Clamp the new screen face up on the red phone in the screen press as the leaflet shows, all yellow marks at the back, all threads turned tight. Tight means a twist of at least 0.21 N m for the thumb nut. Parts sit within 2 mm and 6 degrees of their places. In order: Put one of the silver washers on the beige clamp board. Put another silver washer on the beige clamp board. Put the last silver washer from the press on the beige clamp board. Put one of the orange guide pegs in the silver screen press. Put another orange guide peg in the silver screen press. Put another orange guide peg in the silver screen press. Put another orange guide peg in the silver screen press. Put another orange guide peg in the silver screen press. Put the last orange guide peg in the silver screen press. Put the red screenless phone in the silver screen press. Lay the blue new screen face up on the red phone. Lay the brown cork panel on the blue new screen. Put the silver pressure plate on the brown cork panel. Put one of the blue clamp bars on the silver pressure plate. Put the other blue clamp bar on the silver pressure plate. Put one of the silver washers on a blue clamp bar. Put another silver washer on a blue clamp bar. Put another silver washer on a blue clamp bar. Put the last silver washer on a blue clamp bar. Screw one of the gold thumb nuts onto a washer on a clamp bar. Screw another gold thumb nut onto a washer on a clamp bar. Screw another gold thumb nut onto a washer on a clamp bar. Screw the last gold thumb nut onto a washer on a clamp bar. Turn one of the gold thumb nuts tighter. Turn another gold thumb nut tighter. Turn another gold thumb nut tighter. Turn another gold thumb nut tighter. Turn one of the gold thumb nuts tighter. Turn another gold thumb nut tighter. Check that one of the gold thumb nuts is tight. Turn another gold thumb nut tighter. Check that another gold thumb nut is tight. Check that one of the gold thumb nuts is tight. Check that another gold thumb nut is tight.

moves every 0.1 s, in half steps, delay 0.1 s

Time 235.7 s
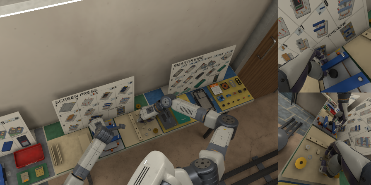C560 R541849401497600499403497478010t517529606i517564608m506543574r490540566l478539559e627776364 L478842384498600502541503409026t515474624i524432625m507433625r490459566l479461559e447812290

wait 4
R500502500
R500508500
R500512498
R502514498
R502512500
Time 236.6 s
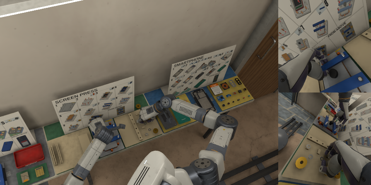C560 R541851401497600499403496478010t517529606i517564608m506543574r490540566l478539559e626777363 L478842384498600502541503409026t515474624i524432625m507433625r490459566l479461559e447812290

R500510500
R500508500
R500510500
R500510500
R500510500
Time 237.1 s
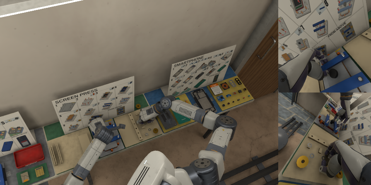C560 R541853401497600499403496478010t517529606i517564608m506543574r490540566l478539559e626778363 L478842384498600502541503409026t515474624i524432625m507433625r490459566l479461559e447812290

R500508500
R500508500
R500500500
hold
hold
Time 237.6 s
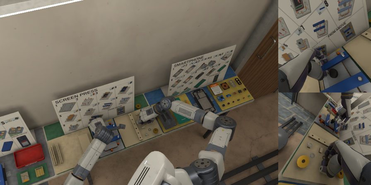C560 R541854401497600499403496478010t517529606i517565608m506543574r490540566l478539559e625778363 L478842384498600502541503409026t515474624i524432625m507433625r490459566l479461559e447812290

hold
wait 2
Rt500505500i501495500
hold
R500502500i501495500
R500504500t500502500i500495500
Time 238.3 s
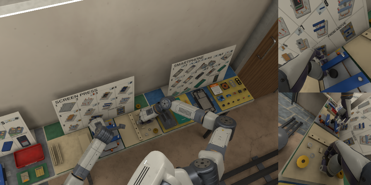C560 R541854401497600499403496478004t517533606i518560608m506543574r490540566l478539559e625778363 L478842384498600502541503409026t515474624i524432625m507433625r490459566l479461559e447812290

Rt500499500i500499500
Rt500499499i500498499m500500499r500500499
Rt501501498i501497498m500500497r500500497l501501497
hold
Rt501503499i501496499m500500497r500500497
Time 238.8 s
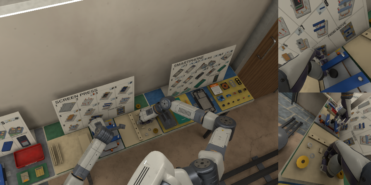C560 R541854401497600499403496478004t518533606i519559608m506543572r490540564l479539558e625778363 L478842384498600502541503409026t515474624i524432625m507433625r490459566l479461559e447812290

Rt500503499m500500497r500500497l501500498
Ri500495498m500500497l500500498
Rm500500497r500500497l500500498
R502494500m500500497r500500497l500501498 L500492500
R502480500 L500480500
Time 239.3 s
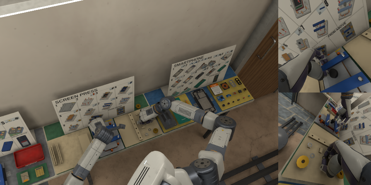C560 R541854401497600499403496478003t517533606i518559608m507544568r490540560l479540554e625778363 L478842384498600502541503409026t515474624i524432625m507433625r490459566l479461559e447812290

R486468498i501496498m500501498r500501498l500501498 L489468494500506500500
R457470489t500501499i500497499r500502500l500501500 L471466479500516500500
R426474480m500500501l500500501 L444470459498530500500
R403474472500502500500r500501501 L422474443498542498500
R395470471r500500501 L410476433498550498500
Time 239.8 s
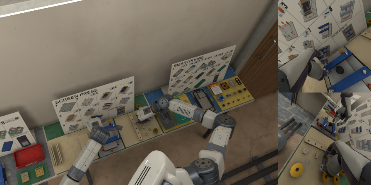C560 R532848398497600499403496478003t517533606i518559608m507544566r490542559l478541554e621778366 L471835379498600501529502404026t515474624i524432625m507433625r490459566l479461559e436809283

R391470470e438504531 L404476428498554498500e381440406
R393470471e434502530 L406476428498554500500
R395472471500502500500e431502527 L408478430498554498500
R395472471e425504524 L408478430498554498500
R393470471e422504522 L404476430498554498500
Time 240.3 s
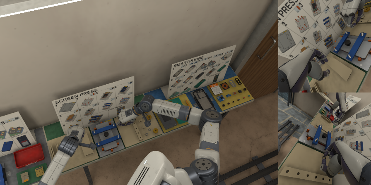C560 R507841391497600499402497479003t517533606i518559608m507544567r490542560l478541554e605779373 L449830362499600501485501401026t515474624i524432625m507433625r490459566l479461559e411792260

R393470471502502500500e418502519 L411476435498550498500
R394472469e414500517 L422480445498542498500
R395472471e411498512 L442486458500532498500
R395474471500502502500e405496509 L462490472500522498500
R412490478 L478494484498514500500
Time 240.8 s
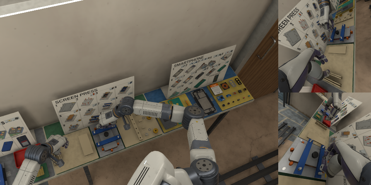C560 R481834384497600500402497480003t517533606i518559608m507544567r490542560l478541554e583779376 L431825348500600501452500412026t515474624i524432625m507433625r490459566l479461559e402776247

R438516482 L487498492498508500500
R467532491 L493500495
R488530496 L498500498
R498520500
R502514500
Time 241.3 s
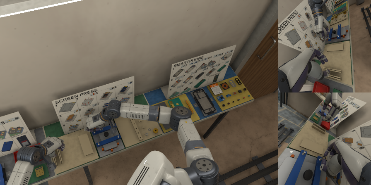C560 R470838380496600499402496481003t517533606i518559608m507544567r490542560l478541554e575781375 L429825346500600500447500415026t515474624i524432625m507433625r490459566l479461559e401775246

hold
hold
hold
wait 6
R498502502
hold
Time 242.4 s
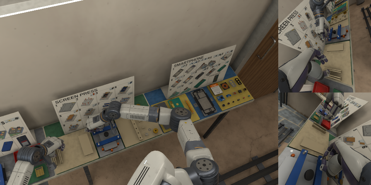C560 R470839380496600499402496481003t517533606i518559608m507544567r490542560l478541554e575782374 L429825346500600500447500415026t515474624i524432625m507433625r490459566l479461559e401775246

R496502501
R496504501
R498508500
R500510500
R500512500t500502499i501496498m500500501r500500501l501500501
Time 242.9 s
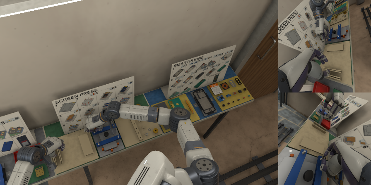C560 R469840381496600499402496481003t517533606i518558608m507544567r490542560l478541554e574782374 L429825346500600500447500415026t515474624i524432625m507433625r490459566l479461559e401775246

R500500500
hold
hold
hold
hold
